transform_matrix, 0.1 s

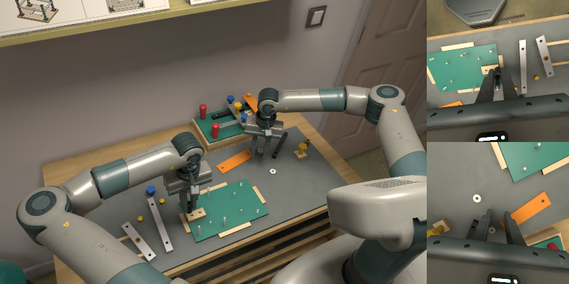R 651 -206 76, 0 0 -100, 57 82 0, 31. L 505 133 139, 1 0 -100, 0 100 0, 17. Base. Camera -33 321 1014, 62 -30 -72, -41 -91 3
right matrix: -0.824 0.567 -0.001 0.651 0.567 0.824 0.002 -0.206 0.002 0.001 -1.000 0.076; gripper: 0.031
left matrix: -1.000 -0.002 0.009 0.505 -0.002 1.000 -0.001 0.133 -0.009 -0.001 -1.000 0.139; gripper: 0.017
base: 0.000 0.000 0.000

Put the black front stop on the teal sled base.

right matrix: -0.719 0.695 -0.001 0.684 0.695 0.719 -0.006 -0.287 -0.003 -0.005 -1.000 0.066
left matrix: -1.000 -0.002 -0.005 0.468 -0.002 1.000 -0.003 0.118 0.005 -0.003 -1.000 0.133; gripper: 0.012
